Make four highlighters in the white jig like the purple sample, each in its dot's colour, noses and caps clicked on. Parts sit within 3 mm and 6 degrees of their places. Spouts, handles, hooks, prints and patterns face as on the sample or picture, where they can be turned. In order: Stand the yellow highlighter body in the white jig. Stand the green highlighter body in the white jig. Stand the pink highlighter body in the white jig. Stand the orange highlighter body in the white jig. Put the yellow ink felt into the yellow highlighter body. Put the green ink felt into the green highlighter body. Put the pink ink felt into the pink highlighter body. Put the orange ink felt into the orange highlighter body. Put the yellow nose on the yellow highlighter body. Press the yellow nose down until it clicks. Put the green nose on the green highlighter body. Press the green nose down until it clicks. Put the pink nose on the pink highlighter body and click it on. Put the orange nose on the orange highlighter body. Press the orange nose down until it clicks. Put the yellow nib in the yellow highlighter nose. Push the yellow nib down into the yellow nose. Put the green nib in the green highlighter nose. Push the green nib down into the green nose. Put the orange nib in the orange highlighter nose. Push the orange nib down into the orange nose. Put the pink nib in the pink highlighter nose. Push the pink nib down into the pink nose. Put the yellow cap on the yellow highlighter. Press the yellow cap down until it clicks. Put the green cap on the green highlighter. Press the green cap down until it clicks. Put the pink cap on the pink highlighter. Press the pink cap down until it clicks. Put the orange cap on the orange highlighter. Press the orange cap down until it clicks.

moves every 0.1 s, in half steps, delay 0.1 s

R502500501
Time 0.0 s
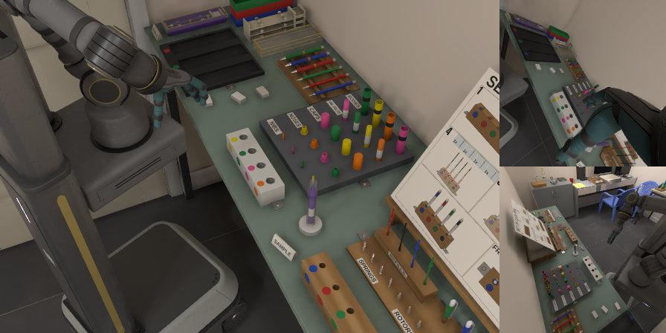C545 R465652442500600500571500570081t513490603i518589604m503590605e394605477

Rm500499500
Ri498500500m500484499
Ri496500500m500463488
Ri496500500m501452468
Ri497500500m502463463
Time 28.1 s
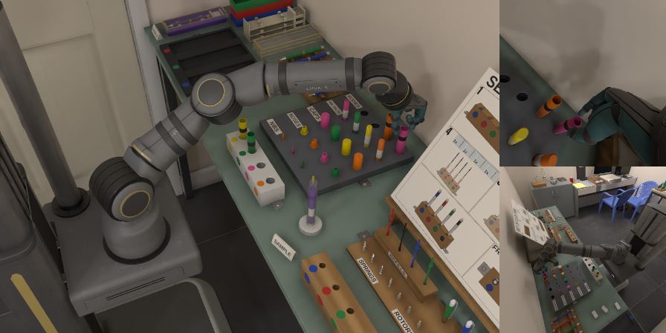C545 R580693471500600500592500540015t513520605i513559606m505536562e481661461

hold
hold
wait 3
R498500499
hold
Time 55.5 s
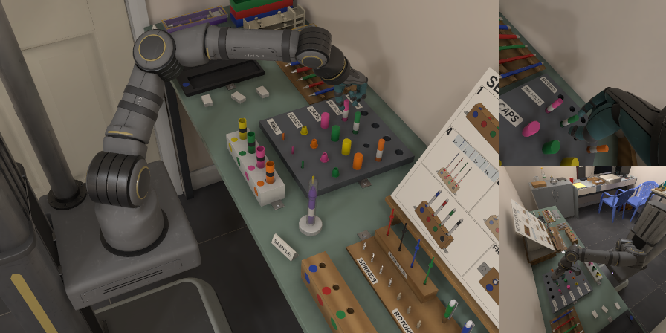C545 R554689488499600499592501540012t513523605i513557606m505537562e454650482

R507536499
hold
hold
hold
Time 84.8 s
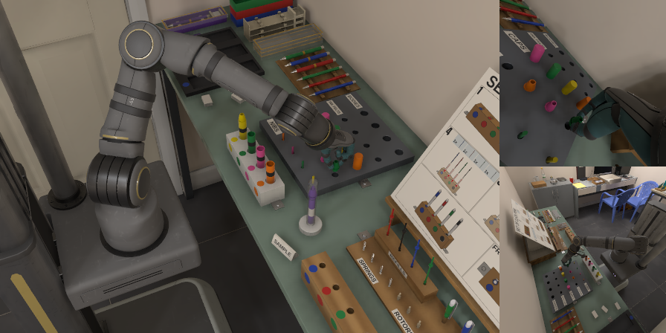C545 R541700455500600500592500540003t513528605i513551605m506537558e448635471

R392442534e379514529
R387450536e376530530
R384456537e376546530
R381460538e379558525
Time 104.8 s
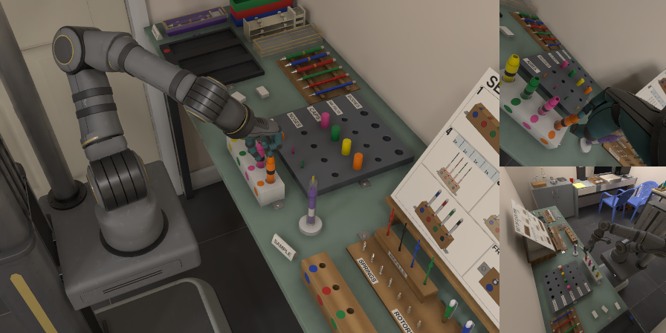C545 R505682444501600500592499539004t513528604i513552605m505536562e417638475

R594556515i500501501m500500501e566460464
R591574516e569462459
R582586516e570466455
R570590514e570474455
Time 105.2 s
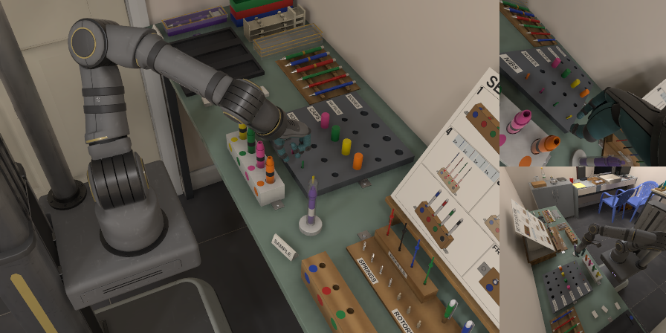C545 R520689447499600500592501539006t513526604i513552606m505537562e428632469

R547580509e557482464
R527564505e540490476
R511538501
hold
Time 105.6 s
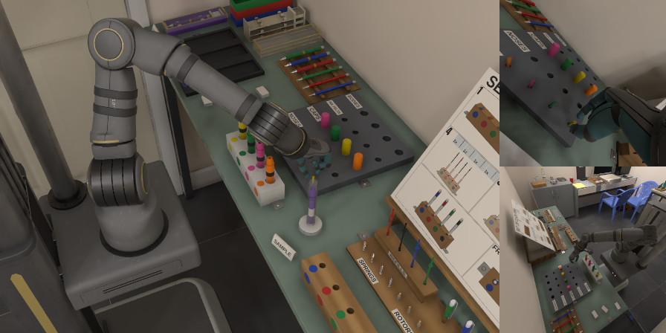C545 R530703449500600500592500539006t513526604i513552606m505537562e439628462

hold
hold
Rt500502500i500496499
Rt500504500i500494499
Ri500494500
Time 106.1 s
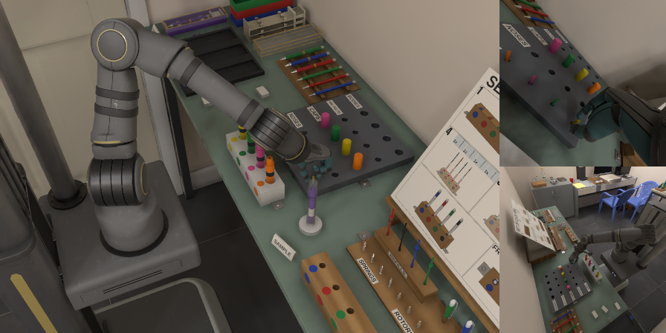C545 R530705449500600500592500539006t513526604i513552606m505537562e440628462

Rt500504500
Rt500504500i501496500
Rt500504500i501495499
Rt500499500i500498499
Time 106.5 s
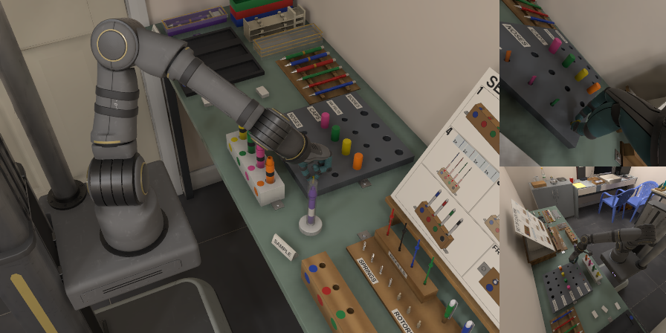C545 R530705449500600500592500539000t513530604i514546606m505537562e440628462

Rt500502499i500497499m500500499
R500496500m500500498
R500468500t500504499i500497499
R495436504m500500498
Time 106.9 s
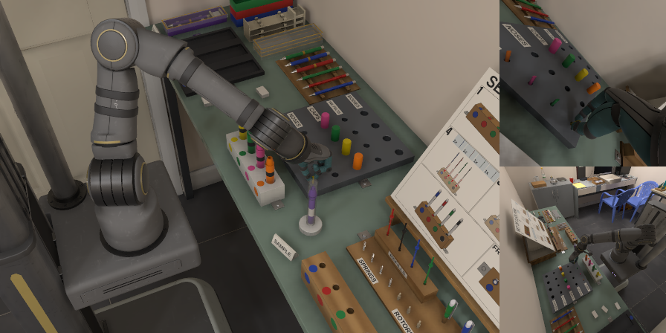C545 R530705449500600500592500539000t513530604i514545606m505537562e440628462

R476420521e448518534
R452424540e428530548
R433432555e413540554
R427438559e410546548
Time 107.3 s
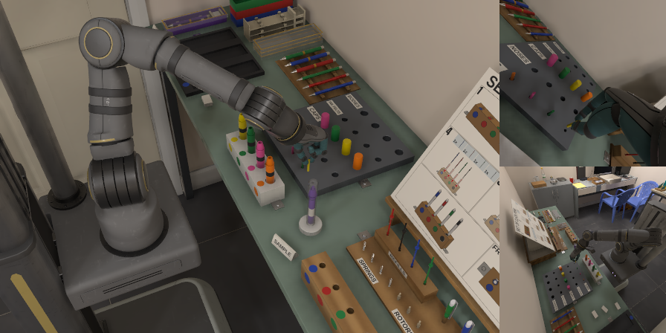C545 R526693452500600500592500539000t513531604i514545605m505537560e431630467

R426442561e413550538
R425444562e417554529
R422448563e421556522
R421450565501498503500e425554515
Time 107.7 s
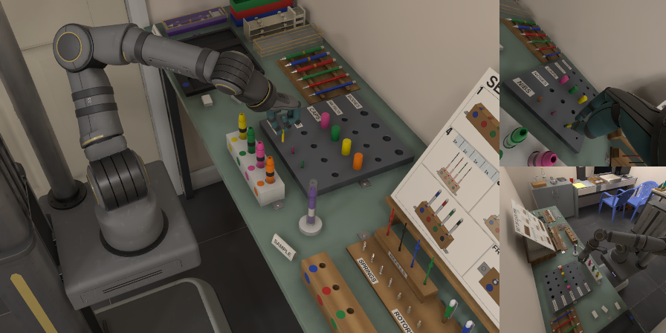C545 R512682464501600500592499539000t513531604i514545605m505537560e415639475

R421454565e430554509
R425460562e437552504
R440478550e452544502
R460496533e469538507
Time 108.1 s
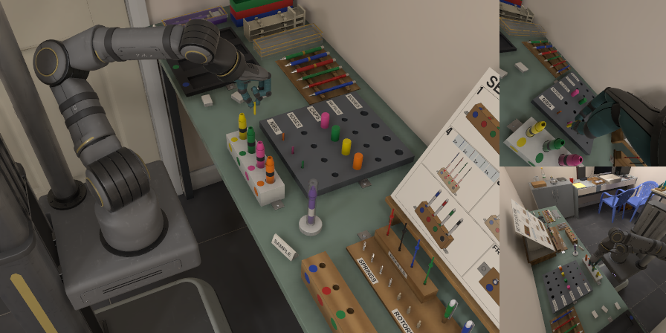C545 R497673476501600500592499540000t513531604i514545605m505537560e401650477

R482506518e486526509
hold
hold
hold
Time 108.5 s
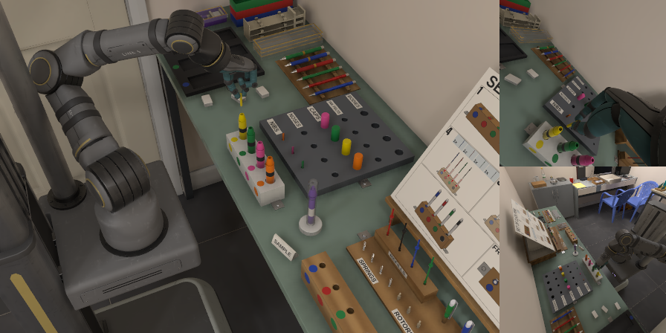C545 R492673481500600500592500540000t513531604i514545605m505537560e398655478

hold
hold
R503516499498500504500
R502530501495500504500
R502532501495500504500
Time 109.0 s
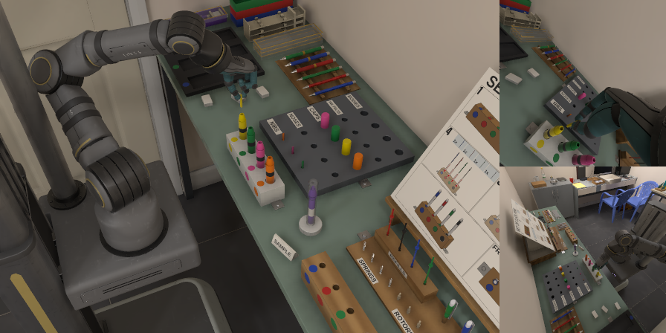C545 R492674480499600499592501540000t513531604i514545605m505537560e398655478

R502522501
R503514499
R501510498
hold
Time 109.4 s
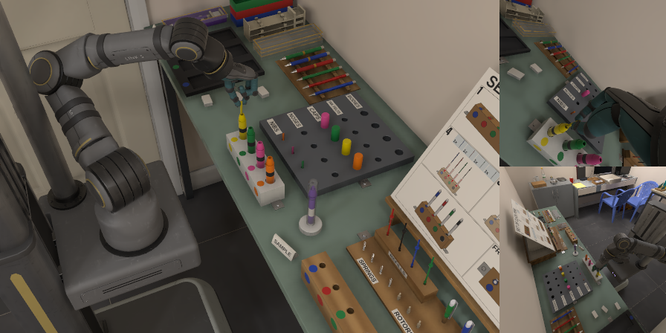C545 R492678481498600498592503540000t513531604i514545605m505537560e397656478

hold
R503500499
hold
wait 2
R503502499
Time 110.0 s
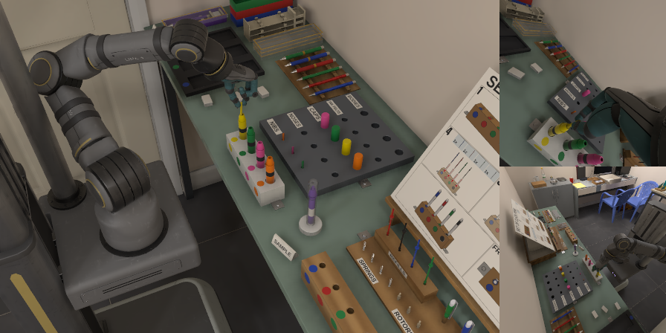C545 R492679481498600498592503540000t513531604i514545605m505537560e397656478

hold
hold
Ri500498500m500500499
R501500498
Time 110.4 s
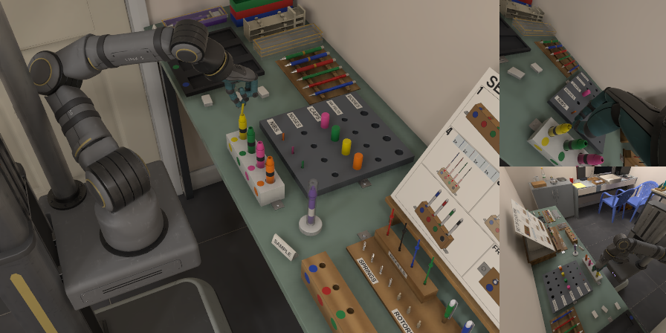C545 R492679481498600498592503540000t513533604i514543605m505537560e397656478

Rt500503501m500500503
Rt500497501i499505501
Rt500491500i499512500
R503502499t500485500i499517500
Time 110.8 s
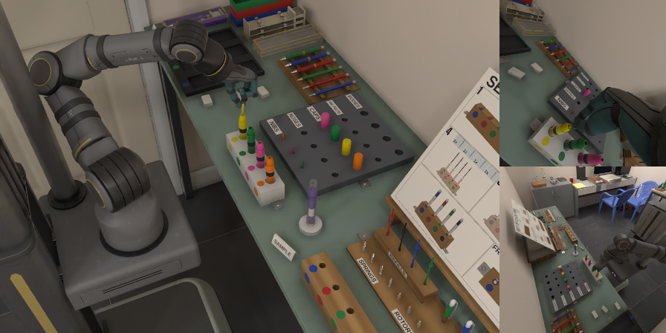C545 R492679481498600498592503540000t513534605i514543605m505536561e397656478

R503500499
R501496498t500492500
R499480497504500497500e501504503
R496466495505502496500e499504502
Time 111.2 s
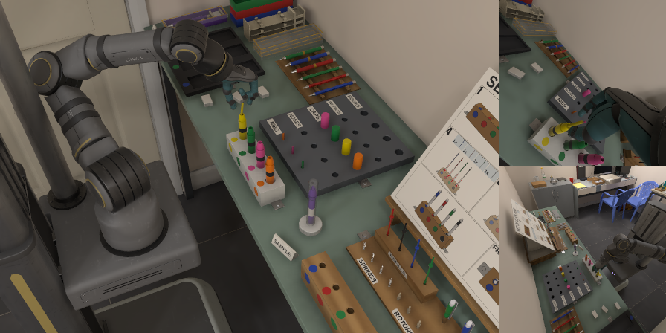C545 R492679481498600498592503540015t513520605i513559605m505537562e397656478

R487466491505502496500e495514504
R476478485e490518502
R480490487
hold
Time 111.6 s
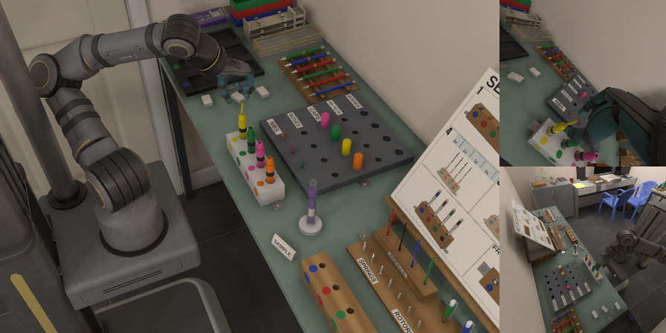C545 R489674479500600500592500539016t513519604i513560605m505537562e396658479

hold
hold
R503504495e505506507
R502508492e506510510
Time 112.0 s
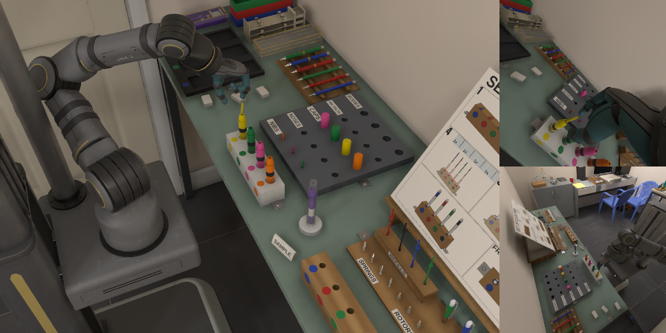C545 R488674479500600500592500539016t513519604i513560605m505537562e395659479

R502514492e503512508
R502516496e498510504
R499514502
R495512504
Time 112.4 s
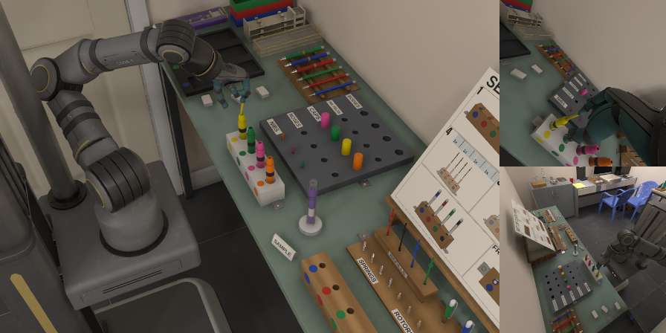C545 R488676478500600500592500539017t513519604i513560605m505537562e395661480

R495514504e495516504
R499520502e500520509
R502526501i499500500e500520509
R503530499e498516504
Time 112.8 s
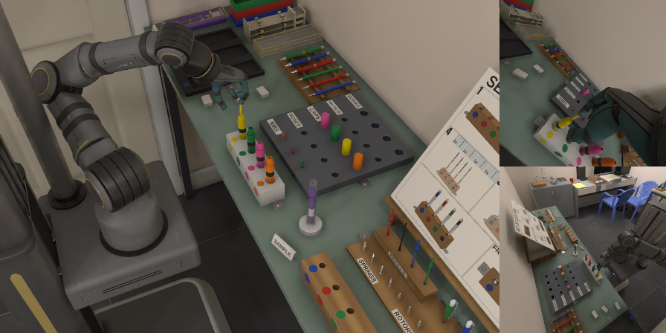C545 R487678479501600500592499539016t513519604i513559605m505537562e395663481

R504532497e496512500
R504532497e496510500
R502524496i500502501
hold
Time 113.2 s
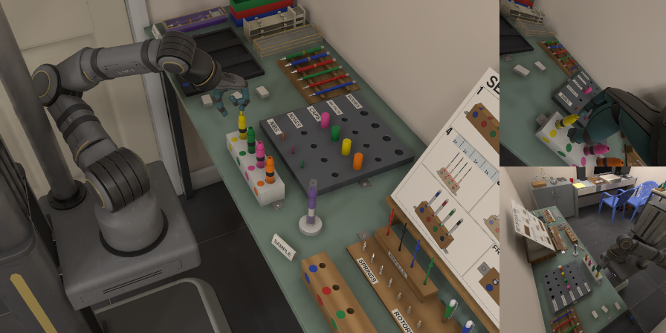C545 R487682479501600500592499539016t513519604i512558605m505537562e394666481

hold
Ri500502501
Ri500502501
hold
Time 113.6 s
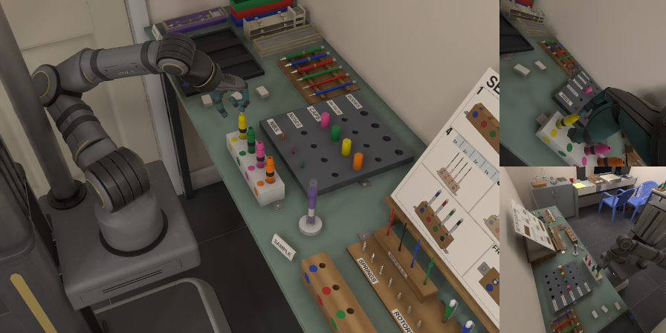C545 R487683478501600501592499539016t513519604i512559605m505537562e394666481

hold
R503504499t500503500i500498500
R505496498t500505500i500494500
R518478491e512460490
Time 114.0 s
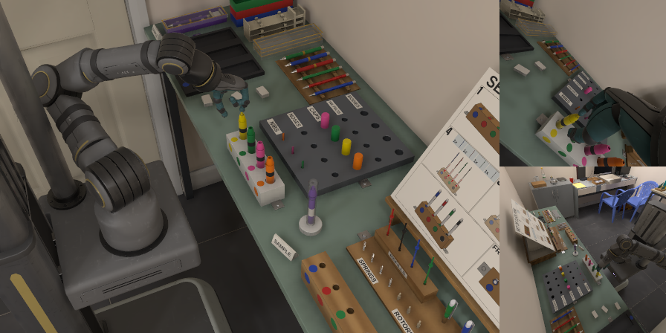C545 R487683479501600500592499539015t513520604i513559605m505537562e394666481

R534462482t500504500i500495500e521428482
R561478469i500497499e538406475
R586510459t500502499i501497499m500500498e560410484
R601542453t499500500i500499500m499500500e579422491
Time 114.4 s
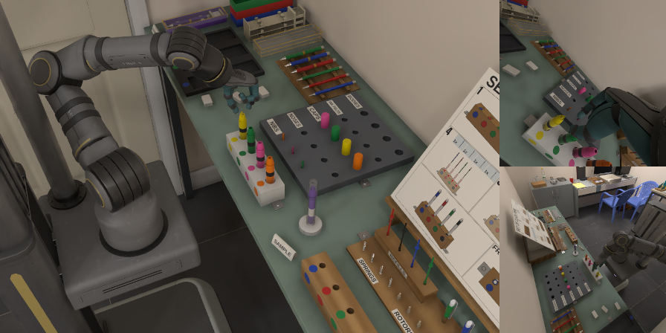C545 R494679475500600500592500539008t513524604i513553605m505537562e397655478

R602554451t500501500i500498500m500500499e590432495
R599562452t500501500m500500499e595438491
R594568454t500501500i500501500m500500501e599444484
R588578456m500500501e600452477
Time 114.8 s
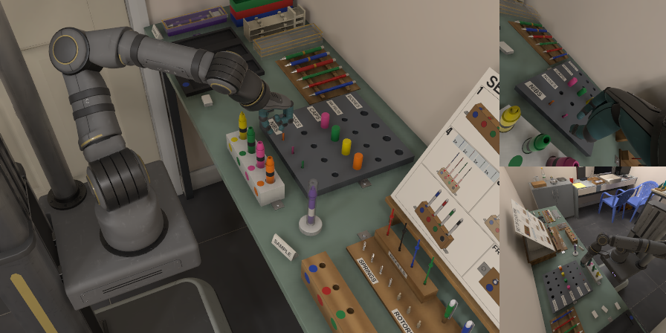C545 R512688466499600500592501539006t513526604i513551605m505537561e413642477

R578580462e597460474
R551574475e570474478
R524560488e541486485
R506538497
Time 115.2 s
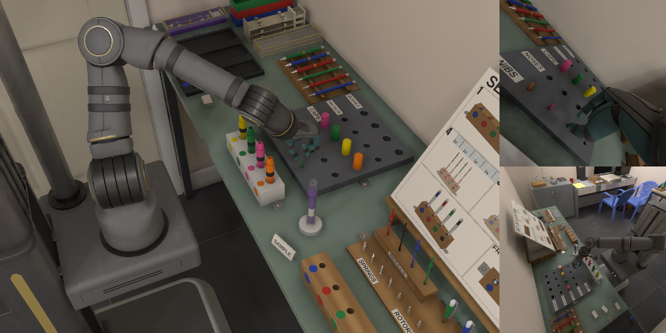C545 R525702461499600500592500539006t513526604i513553605m505537562e430634472

R501518498
hold
hold
hold
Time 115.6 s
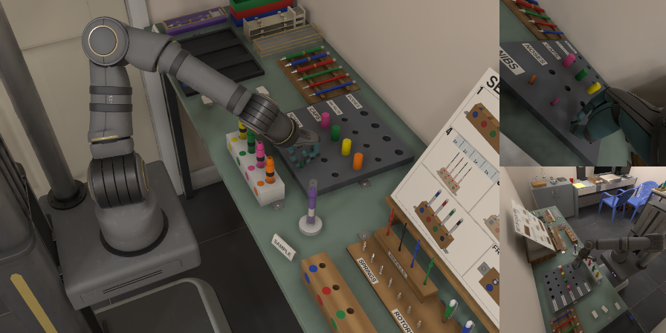C545 R525706460500600500592500539006t513526604i513553605m505537562e432633471

Rt500502500i500498500
Rt500504500i500496500
hold
Rt500504500i500496500
Rt500504500i501496500
Ri501496500
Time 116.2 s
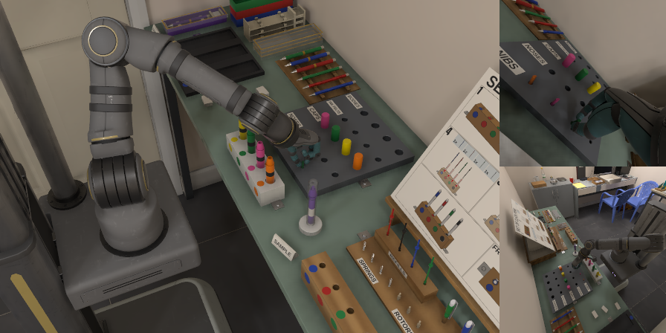C545 R525706460500600500592500539000t513530604i513549605m505537562e432633471

Rt500504500i501495500
Rt500500499i500498500
R501494498t500502499i500498499m500500499
R501466498m500500498
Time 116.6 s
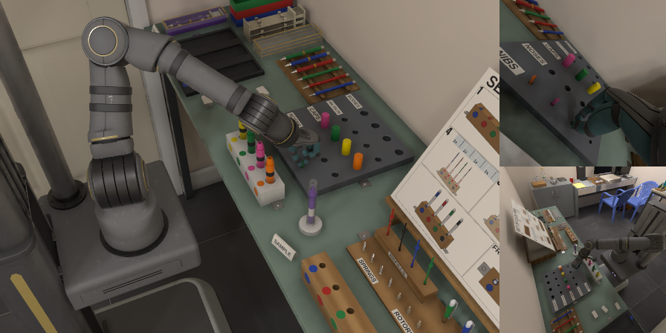C545 R525706460500600500592500539000t513531604i514546606m505537562e432633471

R495434502t500504499i500497499
R471410508m500500498e449518516
R444402516e426530525
R423404523e412542526
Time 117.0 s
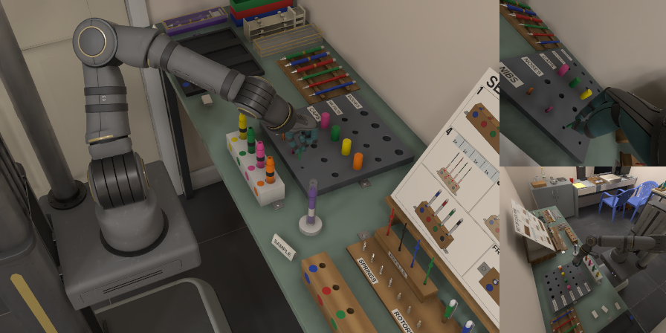C545 R522694461500600500592500539000t513532604i514546606m505537560e428634472

R412406526e411546519
R407412528e414550514
R407422528e423550510
R425452522e441540505
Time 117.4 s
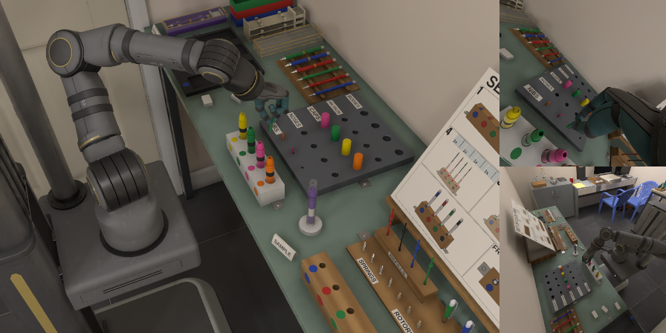C545 R506677466501600500592499539000t513532604i514546606m505537560e411643477

R450482514e461530502
hold
R493502501
hold
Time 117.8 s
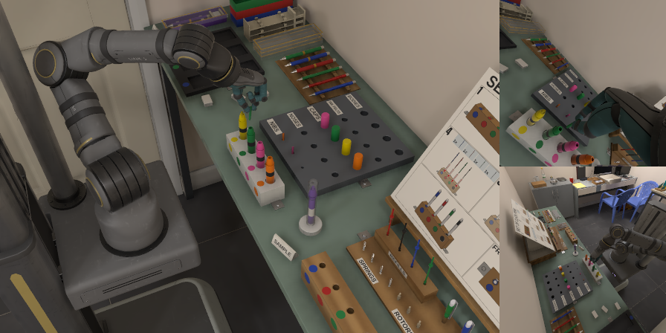C545 R497673469500600500592500539000t513532604i514546606m505537560e403649477

hold
hold
R501516498505498494500
R499532497508498488500
R499534497507500490500
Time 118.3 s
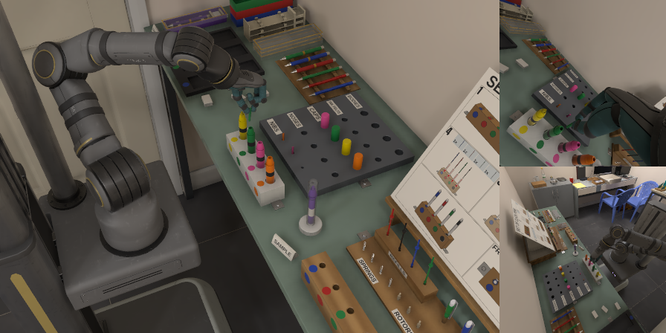C545 R497674469502600502592497540000t513532604i514546606m505537560e402649477

R501524498
R503516499501500498500
R503510499
R503506499
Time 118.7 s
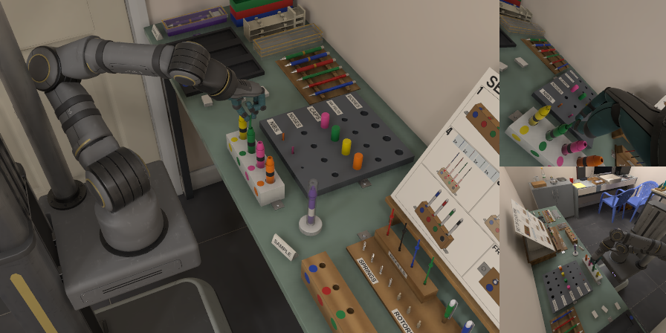C545 R497679469506600504592493540000t513532604i514546606m505537560e399651476

hold
Rt500502500i501496499m500500499
hold
hold
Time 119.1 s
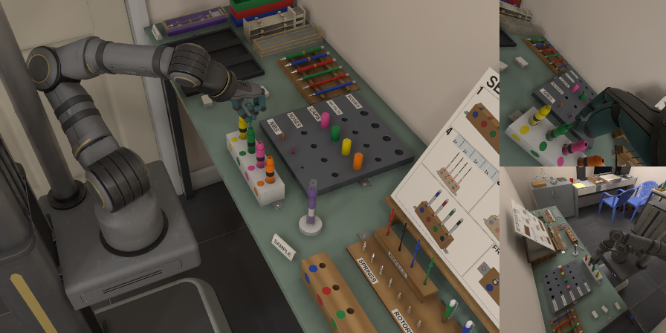C545 R497679469506600504592493540000t513532604i514546606m505537559e398651476

R501502498i500497499
Rt500501500i500499500
Rt500500499i500501500
R503496499499500502500t500499500i500502500
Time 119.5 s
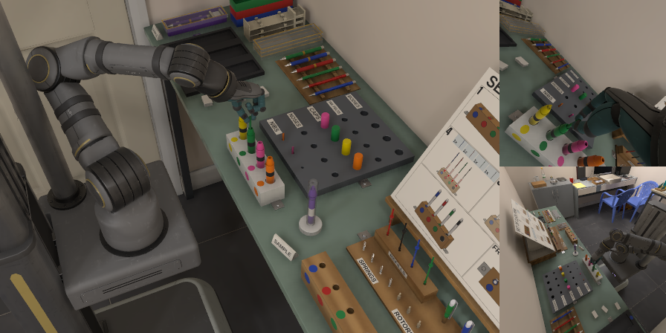C545 R497679469506600504592493540000t513531605i514546606m505537559e398651476

R503480499496500507500t500498500i500502500e514496507
R501466498492500512500t500497500i499503500e522490509
R488468494493500510500t500494500i499507500m500500501
R478478491t500489500i499511500m500500502
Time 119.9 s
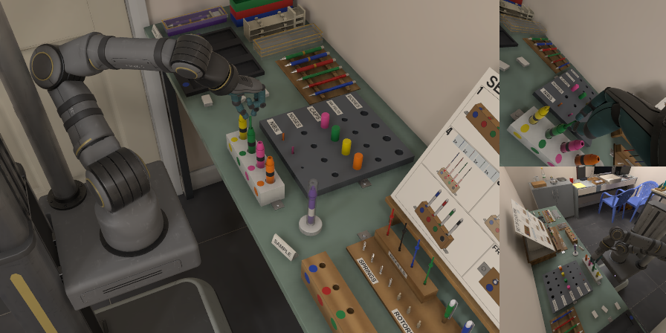C545 R496676469502600501592498540001t513529604i513549606m505537559e401650477

R480490492t500491500
R489496494m500500502
Rt500497500
hold
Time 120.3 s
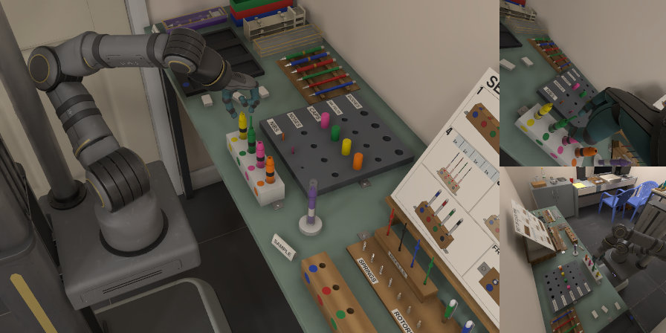C545 R493674467501600500592500540015t512520604i513559606m505537561e399651477

Rm500500501
hold
R501504498
R501510498
R501516498
R501516498
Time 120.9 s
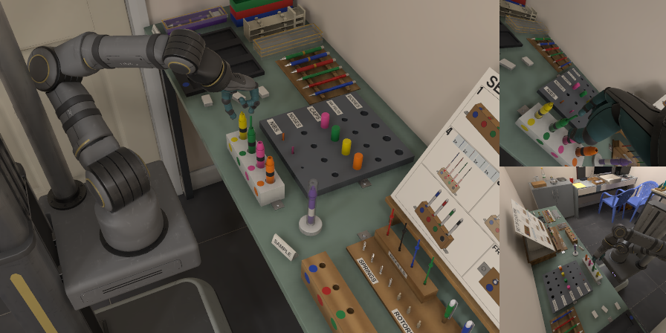C545 R493674467500600500592500540016t512519604i513559606m505537562e399651476

R501514498
R502512496i500501499
R502516496
R504520497499500502500e502506505
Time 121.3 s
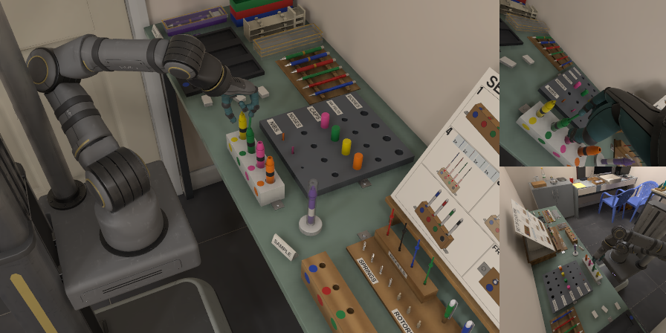C545 R493677467501600500592499540016t512519604i513559606m505537562e398652476

R503524499
R501528498
R500532500e499512506
R500532500i500501501e501516512
